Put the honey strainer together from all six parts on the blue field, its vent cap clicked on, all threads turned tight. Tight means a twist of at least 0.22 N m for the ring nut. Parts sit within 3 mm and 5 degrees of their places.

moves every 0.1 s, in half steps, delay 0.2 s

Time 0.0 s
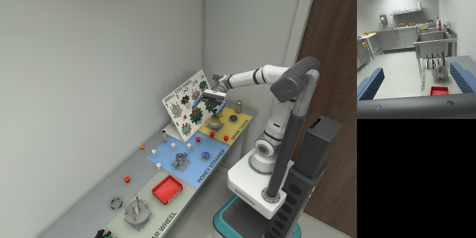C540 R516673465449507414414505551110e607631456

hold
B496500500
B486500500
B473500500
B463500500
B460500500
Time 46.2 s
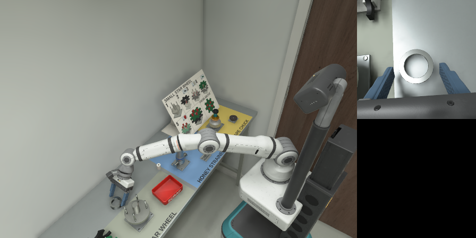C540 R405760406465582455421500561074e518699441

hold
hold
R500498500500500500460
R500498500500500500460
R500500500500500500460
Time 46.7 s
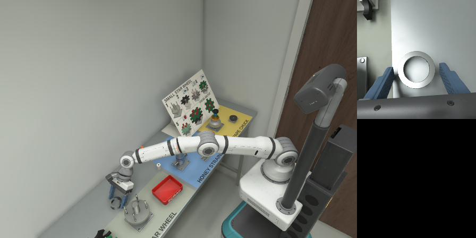C540 R404762405465582454421500561074e517702440

R500500500500500500460
R500500500500500500460
R500500500500500500490
R500500500500500500490
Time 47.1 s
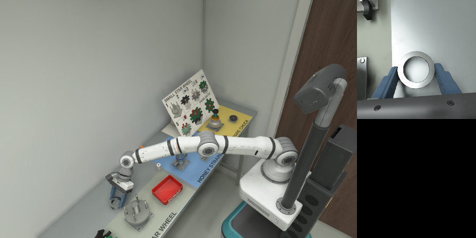C540 R404761405465582454421500561059e517702440

R500500500500500500490
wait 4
R500488500
R503474503
R511448511
R526430525500498500500
R544424544500492500500
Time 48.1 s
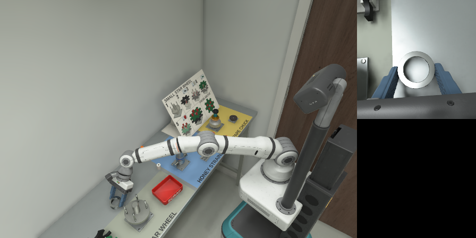C540 R404760405465582455421500561059e517701440

R560432559500484500500
R568440565500474500500
R571442565500466500500
R572446563500462500500
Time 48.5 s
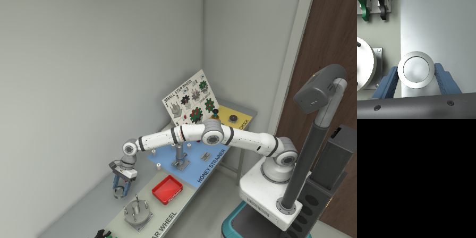C540 R411748411466582453419499558059e524685445

R572446563500460500500
R574450562501460499500
R574452562501460499500
R579456562500460497500
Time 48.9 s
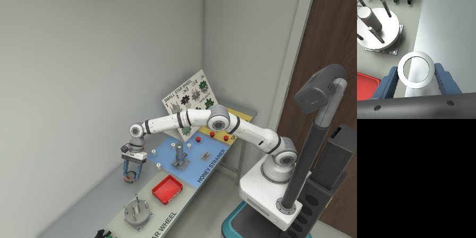C540 R427735426478582446407499536059e531673453

R582458562499460499500
R585462562500460500500
R586464561500460500500
R588468559501460499500
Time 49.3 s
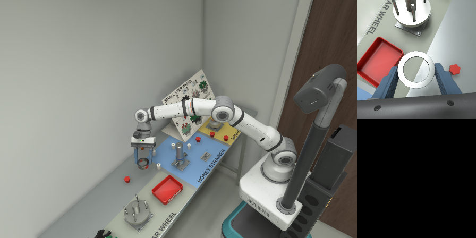C540 R442727438494582443400499509059e537666459

R591472559500460497500
R594474559501462499500
R596474559500464500500
R594478556500472500500
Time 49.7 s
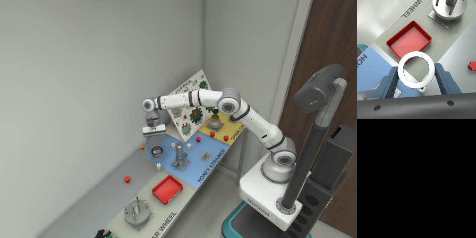C540 R459720450509582444402499483059e544659464

R585484553500480497500
R565502542
R544520530501494499500
R521530513
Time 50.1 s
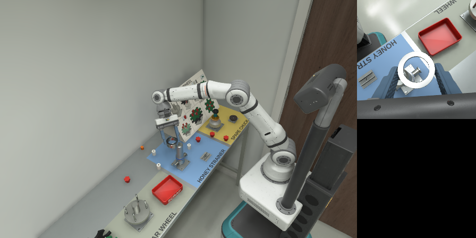C540 R476716460518582446406498465059e554651466

R509528506
R501518501
hold
hold
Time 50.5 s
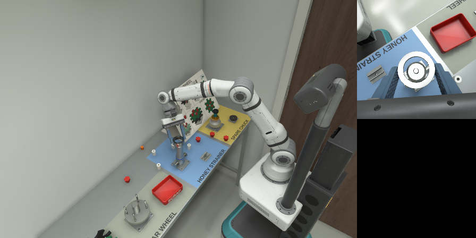C540 R484721465521582447408499462059e556650467

hold
R500508500
R501518501
R503528500
R500532500
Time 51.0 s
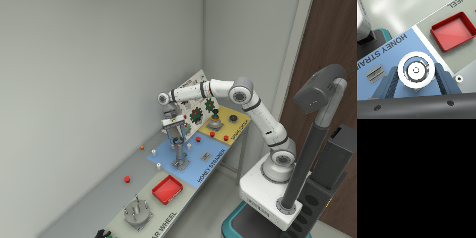C540 R484722465521582448408499462059e556650467

R501532499
R500534500
R500542500
R500554500
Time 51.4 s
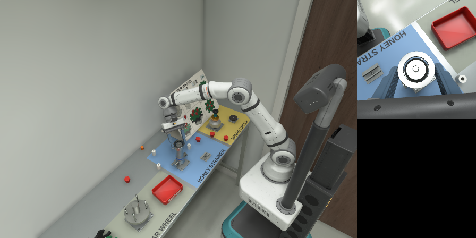C540 R484729465521582447408499462059e555651468

R500558500
R500554500
R501542501
R501530501
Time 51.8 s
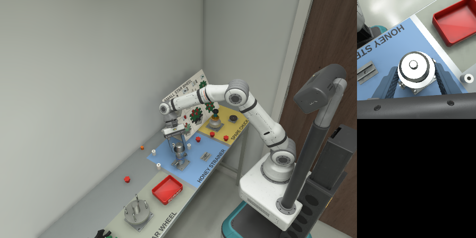C540 R484739465521582447408499462059e552653469

R500522500
R500516500
R500510500
hold
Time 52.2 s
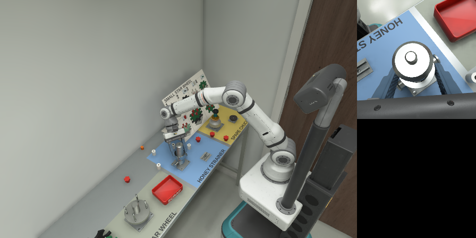C540 R484745465521582447408499462059e550655470

hold
R500502500500508500500
R500502500500520500500
R500502500500538500500
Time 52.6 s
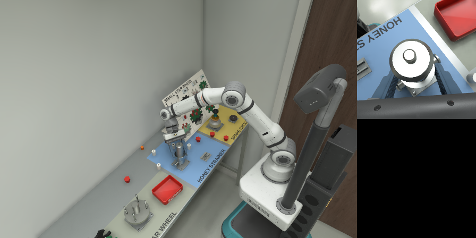C540 R484747465521582447408499462059e549656470

R500502500500556500500
R500502500500572500500
R501502499501584501500
R501502499501590501500
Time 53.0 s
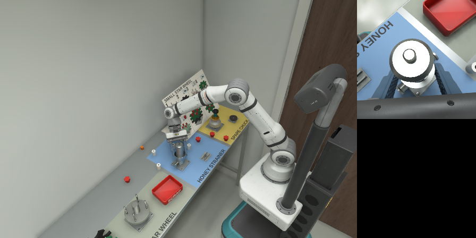C540 R484747465508582443401499484059e554652470

R501502499500592500500
R501500499500590500500
R501500499500590500500
R501500499501590499500
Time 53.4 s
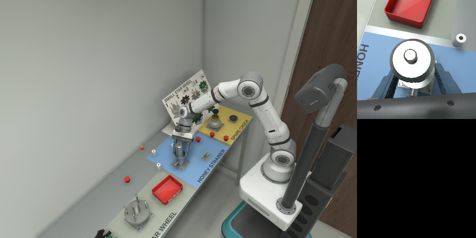C540 R484747465474582449410499543059e567643467

R501500499500590500500
R501500499500588500500
R503500500500582500500
R503500500500562500500
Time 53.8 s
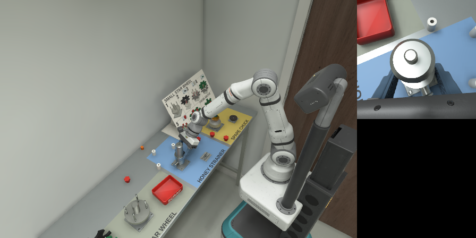C540 R484747465451582469445499584059e578637460

R503500500500540500500
R503500500500522500500
R501500499500512500500
hold
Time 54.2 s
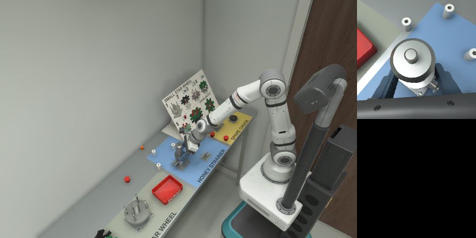C540 R484747465442582497494499600059e583635454

hold
hold
R501500499500500500510
hold
hold
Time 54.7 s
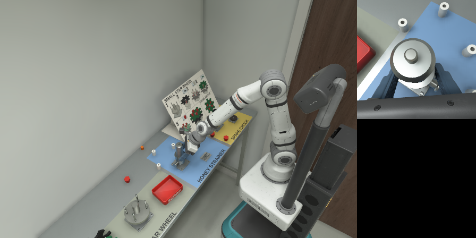C540 R484747465442582500499499600059e583635454

hold
hold
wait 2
R500500500500496500500
R501500501499488499500
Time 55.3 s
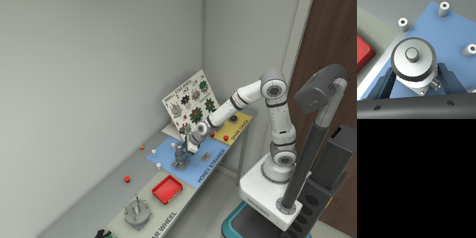C540 R484747465442582500499499600069e583635454

R501500501499478499500
R500500500500458500500
R499500499500430500500
R497498500500406500500
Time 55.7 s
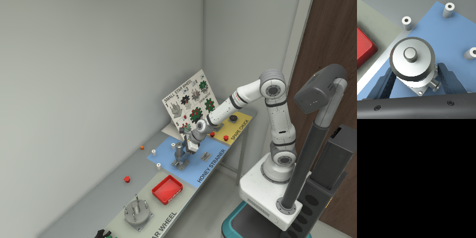C540 R484748465443582494488500599069e583635455

R499500501500394500500
R500500500500390500500
R500500500500390500500
R500500500499390499500
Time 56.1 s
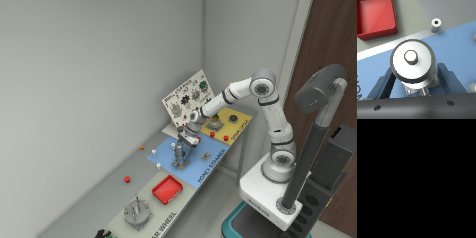C540 R484747465454582466438499579069e576638462

R500500500499390499500
R501500499499390499500
R501500499500390500500
R501500499499390499500
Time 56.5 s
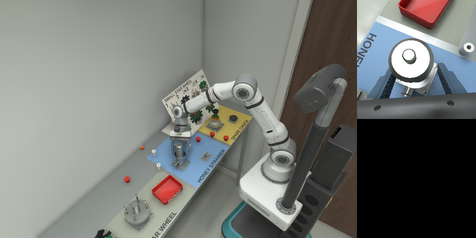C540 R483747465496582443400499505069e560648469

R501500499499390499500
R500500497499390499500
R500500497500390500500
R501500499500390500500
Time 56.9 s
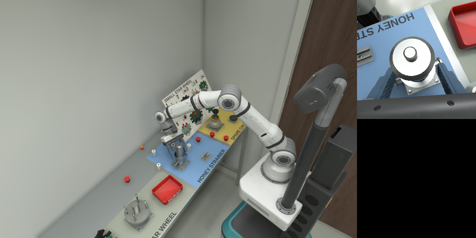C540 R484748465533582454419499442069e545659469

R501500499500390500500
R501500499500390500500
R499500499500390500500
R500498500500390500500
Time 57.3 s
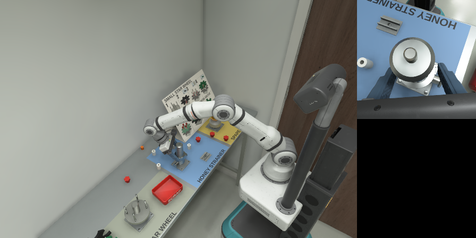C540 R484748465556582489482499402069e537666459

R500498500500390500500
R503498500500390500500
R501498499500390500500
R500498500500390500500
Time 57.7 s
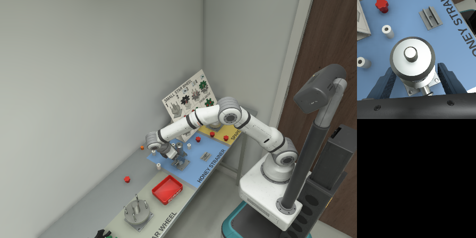C540 R484748465548582531555500416069e540661448

R500498500500390500500
R501500501500392500500
R501500499500392500500
R500500500499390501500
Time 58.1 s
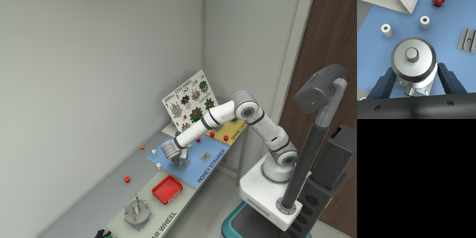C540 R484748465513582556598500478069e554650441

R501500499499390501500
R500498500499392501500
R500500500500392500500
R500500500500406500500
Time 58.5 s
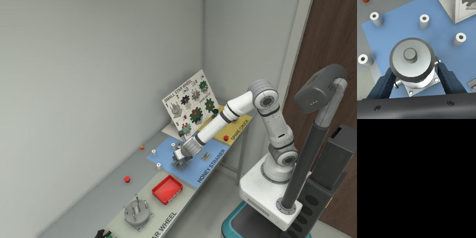C540 R484748465466582546581500559069e571639444

R501500499500430500500
R497498497499456501500
R497498497499474501500
R500498500500488500480
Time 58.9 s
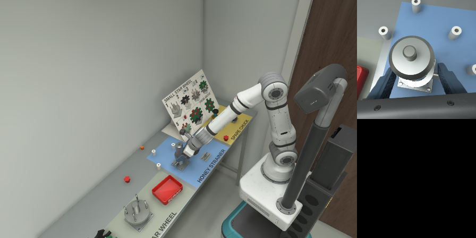C540 R484748465447582522538500592069e582635450

R500500500
hold
hold
hold
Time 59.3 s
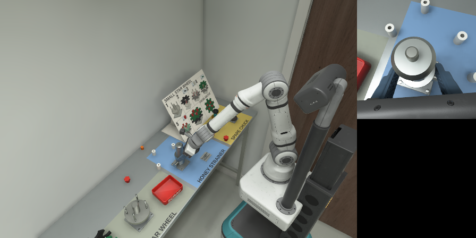C540 R484747464444581516527500596060e583635451

hold
R500500500499502499500
R500500500499506499500
R500502500500514500500
R499502499499528501500
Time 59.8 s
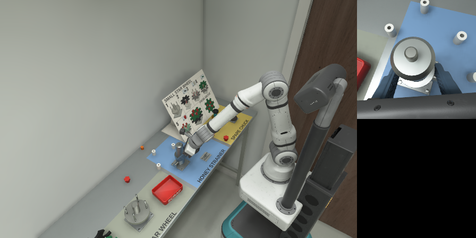C540 R484747465444582516527500596058e583635451

R499502499500550500500
R499502499500574500500
R499502501500588500500
R499502501499594501500
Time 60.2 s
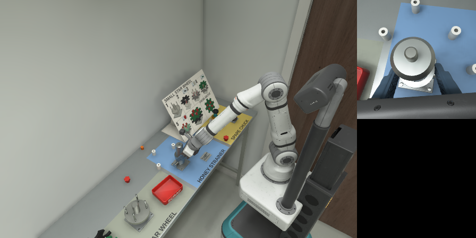C540 R484747464449582526545500589058e581635449

R499502501499596501500
R499502501500598500500
R499502501501598501500
R500502503501598501500
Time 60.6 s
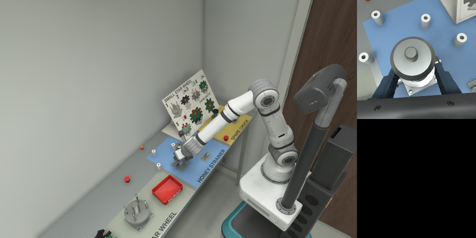C540 R484748464470582548585500553058e570640443

R500502503501596501500
R500502503500596503500
R500502503500598503500
R500502503501598501500
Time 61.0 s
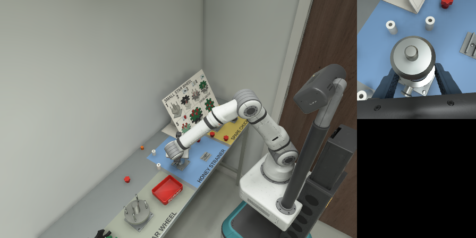C540 R484748464511582556598500481058e554649441

R501502501501598501500
R501502501501596501500
R501502501501598501500
R501502501500598500500
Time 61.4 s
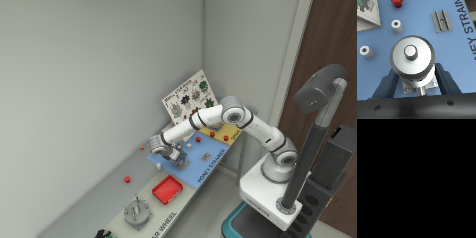C540 R483748464544582537565500424058e542660446

R503502500500598500500
R503502500500596500500
R503502500500596500500
R503502500500596500500
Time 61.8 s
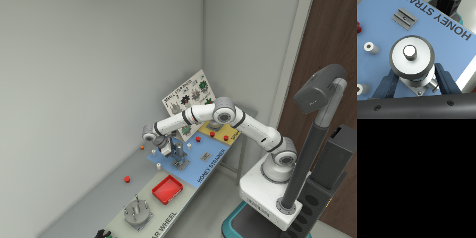C540 R483748465557582506512499401058e536666456

R503502500500598500500
R503502500500598500500
R503502497500598500500
R503502497500596500500
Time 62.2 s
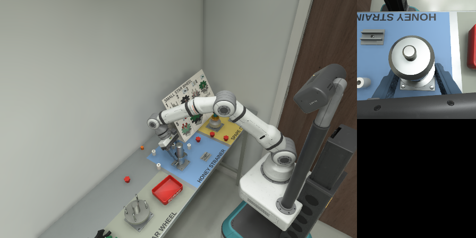C540 R483748465545582466441499419058e540664465

R503502497500596500500
R501502499500596500500
R501502499500598500500
R501502499500598500500
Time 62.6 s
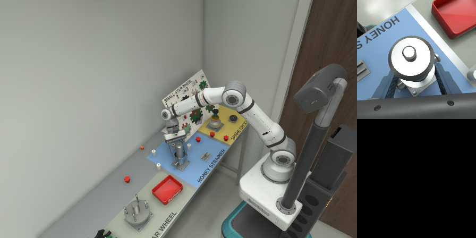C540 R484748465514582445404499473059e551654470

R501500499500596500500
R501500499500596500500
R501500499500596500500
R501500499500598500500
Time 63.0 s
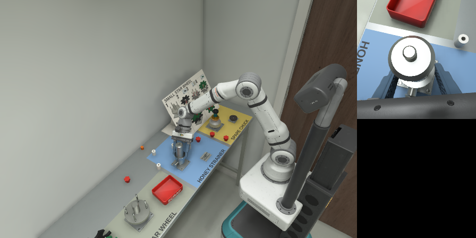C540 R484748465476582447408499539059e566644468

R501500499500596497500
R501500499500596497500
R501500499500574500500
R501500499499540501500
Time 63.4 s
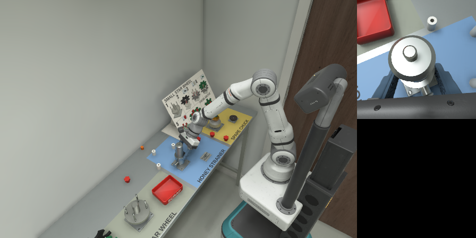C540 R484748465449582473452499588058e578637460

hold
hold
R500500500500514500500
R501500499500526500500
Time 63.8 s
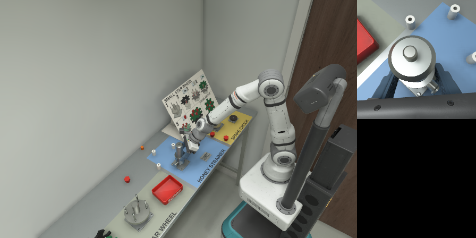C540 R484748465443581491484499599058e582635456

R501500499500526500500
R501500499500514500500
R500498500500506500500
hold
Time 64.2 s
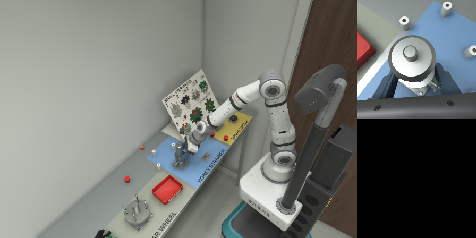C540 R484749465442581498495499600058e582635454

hold
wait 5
R503498500500500500511
hold
hold
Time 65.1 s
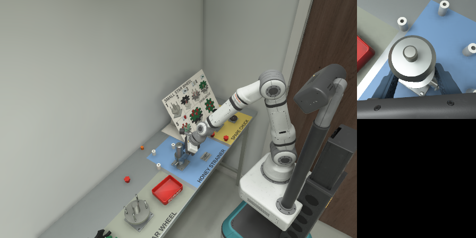C540 R484749465442582500499499600058e582635454

hold
R500500500
hold
R500500500500498500500
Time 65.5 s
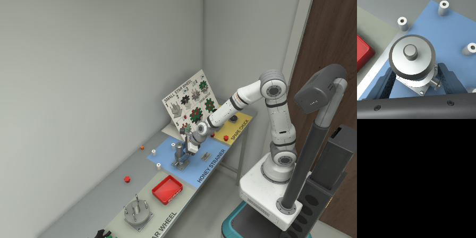C540 R484748465442581500499499600069e583635454

R500500500500496500500
R500500500499486499500
R500500500499472499500
R500500500500448500500
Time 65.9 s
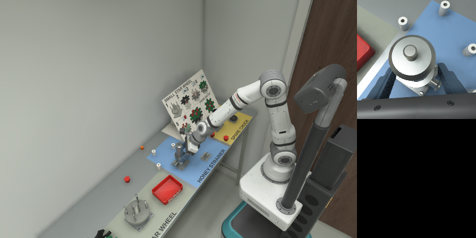C540 R484748465442582499497499600069e583635454

R499500501500418500500
R497498500500396500500
R499500501500386500500
R500500500499384501500
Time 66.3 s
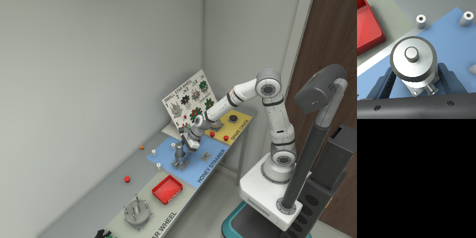C540 R484748465448582475456499590069e580636458

R501500499499384499500
R501500499499384499500
R501500499500384500500
R501500499500384500500
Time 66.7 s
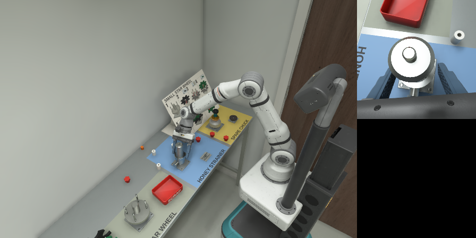C540 R484748465476582448409499541069e566644468

R500500497499384499500
R500500497499384499500
R500500500500384500500
R501500499500384500500
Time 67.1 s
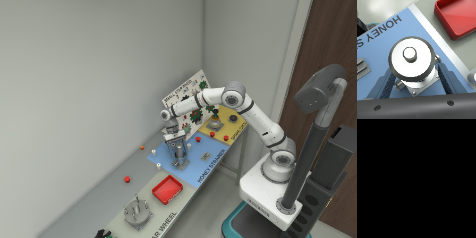C540 R484748465526582449412499453069e549656470

R500500497500386500500
R500500497500386500500
R501498499500384500500
R501498499501384499500
